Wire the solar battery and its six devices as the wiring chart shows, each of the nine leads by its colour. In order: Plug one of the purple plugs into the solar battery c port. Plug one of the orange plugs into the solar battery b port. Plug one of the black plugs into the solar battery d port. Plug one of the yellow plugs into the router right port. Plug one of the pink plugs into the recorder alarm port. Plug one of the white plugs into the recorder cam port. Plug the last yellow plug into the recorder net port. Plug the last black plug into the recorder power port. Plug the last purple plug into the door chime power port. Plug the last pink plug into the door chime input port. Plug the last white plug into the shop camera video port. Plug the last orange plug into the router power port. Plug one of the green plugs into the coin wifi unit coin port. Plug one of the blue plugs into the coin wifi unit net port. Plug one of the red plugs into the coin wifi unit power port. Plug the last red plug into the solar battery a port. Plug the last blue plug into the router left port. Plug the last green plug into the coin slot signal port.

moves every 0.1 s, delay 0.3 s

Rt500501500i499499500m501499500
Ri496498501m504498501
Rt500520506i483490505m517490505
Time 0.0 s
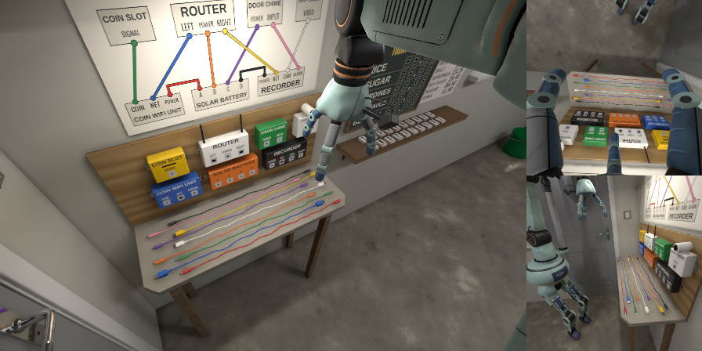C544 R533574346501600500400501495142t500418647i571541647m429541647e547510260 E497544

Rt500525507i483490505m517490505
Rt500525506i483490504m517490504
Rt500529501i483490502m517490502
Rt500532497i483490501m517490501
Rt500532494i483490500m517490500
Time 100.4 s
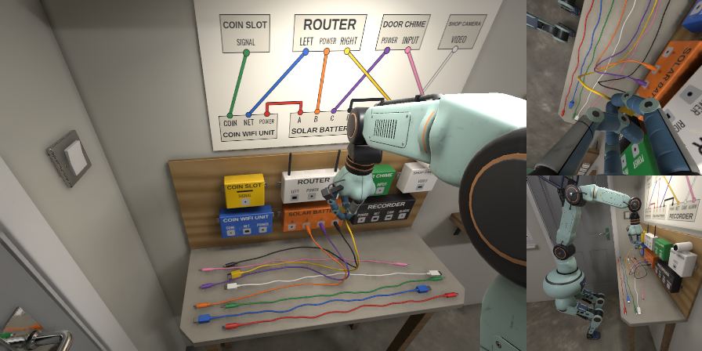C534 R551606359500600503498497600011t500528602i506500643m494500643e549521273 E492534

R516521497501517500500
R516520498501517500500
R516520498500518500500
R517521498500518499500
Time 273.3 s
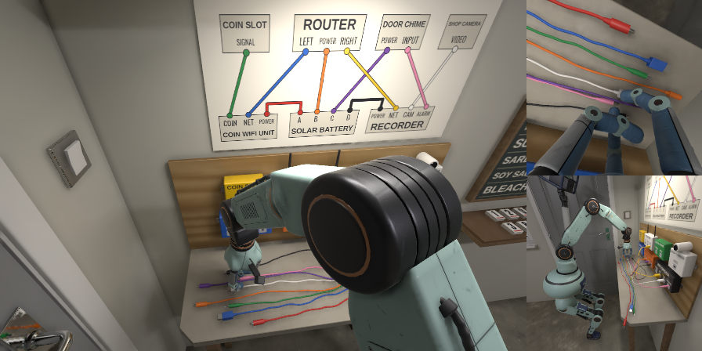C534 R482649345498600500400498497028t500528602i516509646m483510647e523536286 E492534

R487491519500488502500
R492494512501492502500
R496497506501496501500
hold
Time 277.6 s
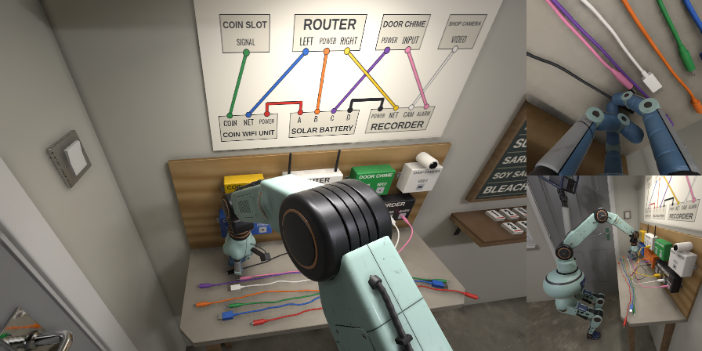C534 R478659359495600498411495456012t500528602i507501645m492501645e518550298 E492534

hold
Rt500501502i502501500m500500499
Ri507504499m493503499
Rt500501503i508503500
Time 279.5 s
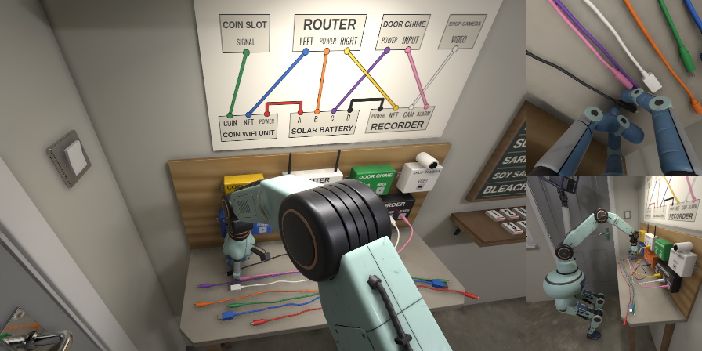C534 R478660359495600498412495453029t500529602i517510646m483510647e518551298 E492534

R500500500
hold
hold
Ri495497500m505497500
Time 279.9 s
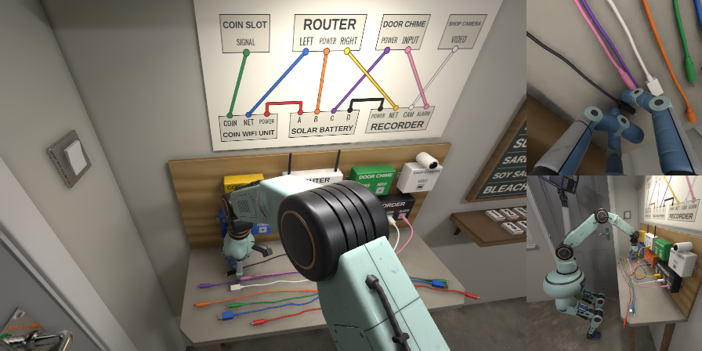C534 R478660360496600497419495441029t500529602i517510646m483510647e518551298 E492534

hold
hold
hold
hold
hold
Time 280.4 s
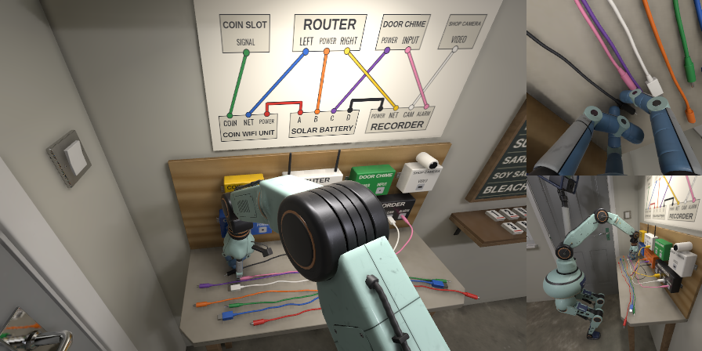C534 R478660360496600497419495441024t500529602i514508647m486508647e518551298 E492534

hold
hold
hold
Rt500500499
Rt500499498
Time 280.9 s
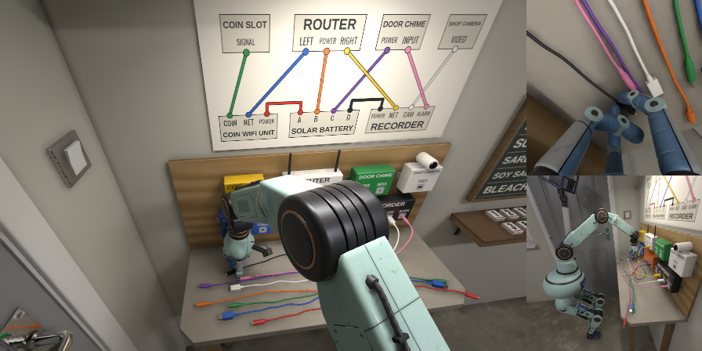C534 R478660360496600497419495441022t500529602i512507646m488507647e518551298 E492534

hold
Rt500499500
R499500499t500500501
R498500499
R498500499t500501501
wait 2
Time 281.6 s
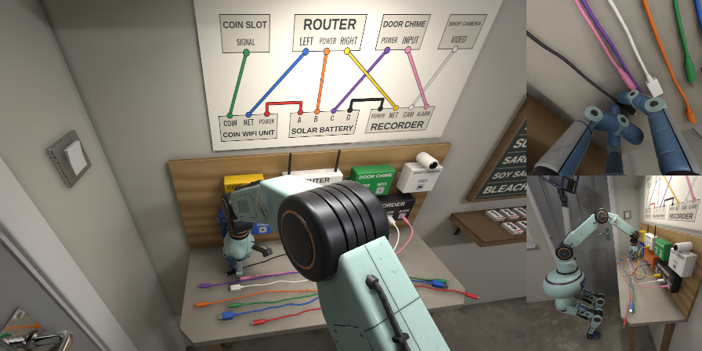C534 R478660360496600497419495441021t500528601i512507646m488507647e518551298 E492534

Rt500500499
Rt500499498i492495498m508495497
Ri489493495m511493495
Ri490494495
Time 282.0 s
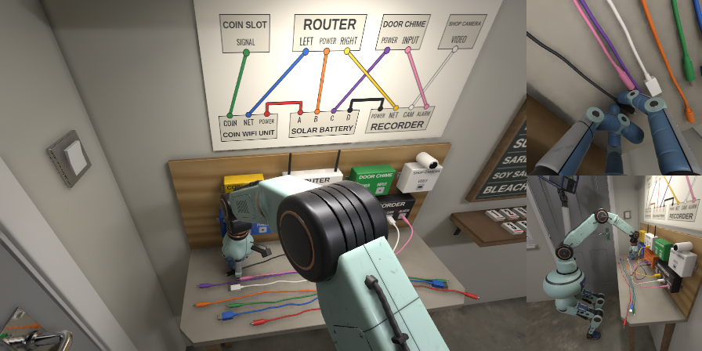C534 R477660359496600497419495441021t500529602i512507646m488507647e518551298 E492534

Rt500500501i486493492m513494492
Ri484495490m516495490
Rt500501502i483497490m517498490
Ri482500490m519501490
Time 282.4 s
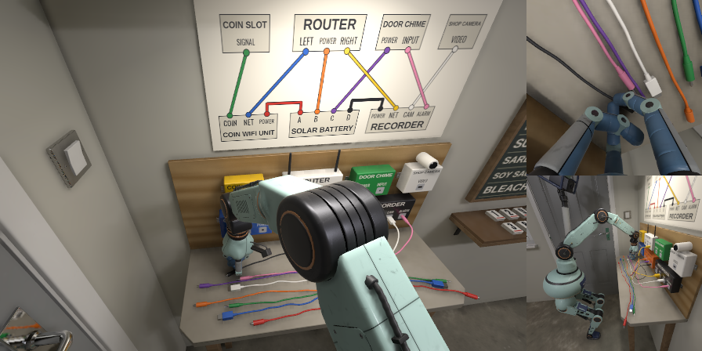C534 R477660359496600497419495441012t500528600i507502645m493502645e518551298 E492534

Ri480502490m520502490
Rt500499498i480502489
hold
hold
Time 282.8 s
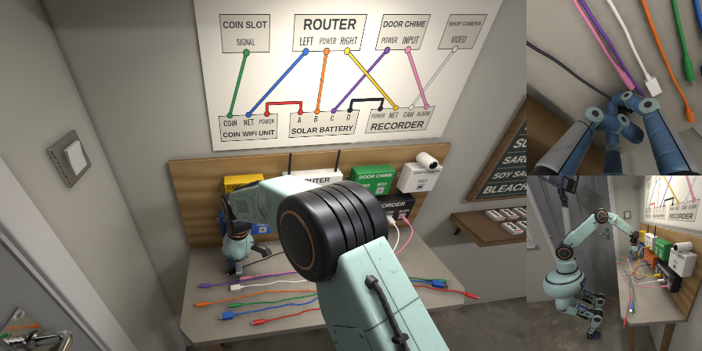C534 R477660359496600497419495441012t500528602i507500644m493500644e518551298 E492534

hold
hold
R500492499
R501482498
R504471498500503500500
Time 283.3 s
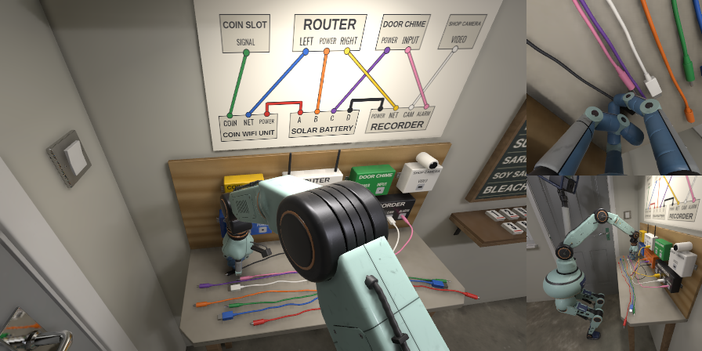C534 R477660359496600497419495441012t500527600i506504645m494503645e518551298 E492534

R507465500500507500500
R512462501500512501500
R518463501499516501500
R523466501499517500500
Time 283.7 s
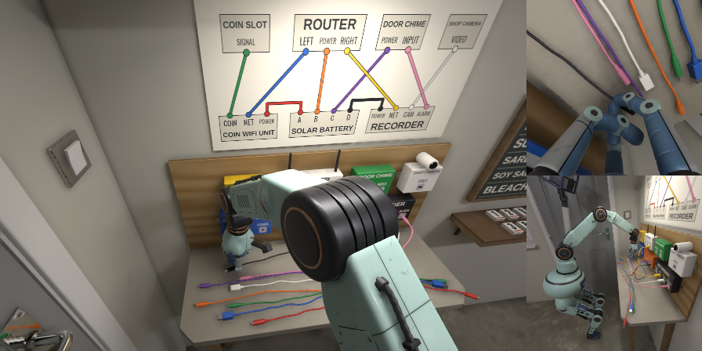C534 R478653359496600497418495443012t500527600i506504645m494503645e519547296 E492534

R527469500499518500500
R530472498500518500500
R533473498500518500500
R535475498499518500500
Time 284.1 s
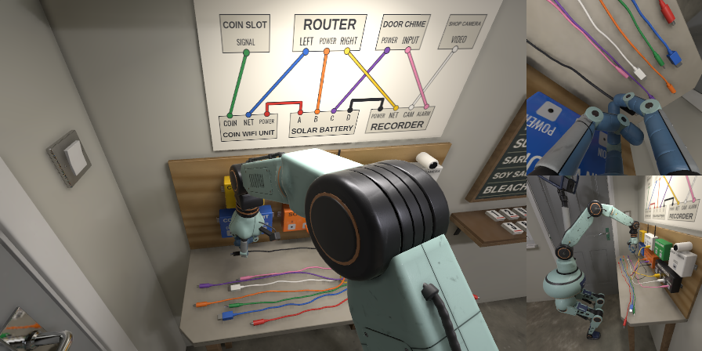C534 R486637359494600498408494462012t500527600i506504645m494503645e525538290 E492534

R535477497499518500500
R536477497500518500500
R537477496500518500500
R537477496499518500500
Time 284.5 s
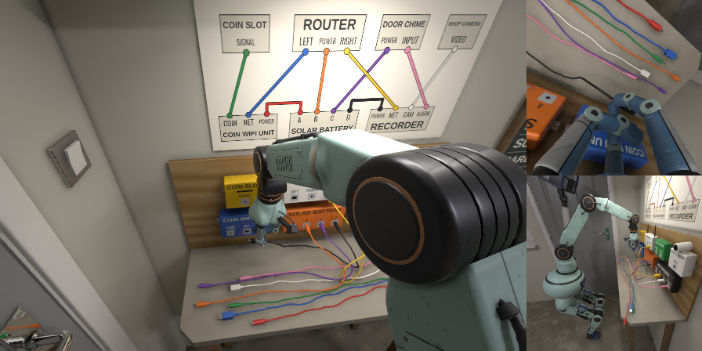C534 R500625359493600500401493489012t500527600i506504645m494503645e533530284 E492534

R536477497499518499500
R535478497499518499500
R536478497500518500500
R536479497500517500500
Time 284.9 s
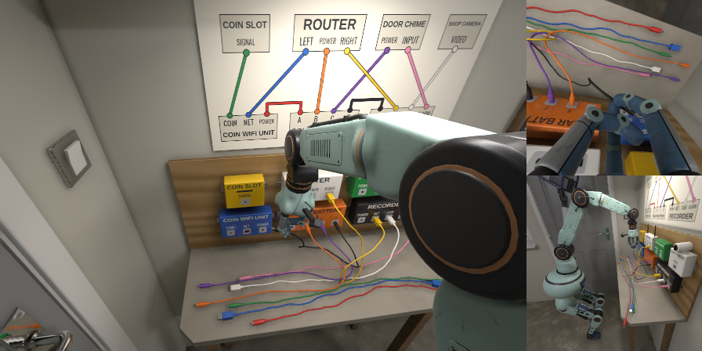C534 R516615357492600502402492516012t500527600i506504645m494503645e540524277 E492534

R538480497500518500500
R538484498500518500500
R538489499500517500500
R540495500500518499500
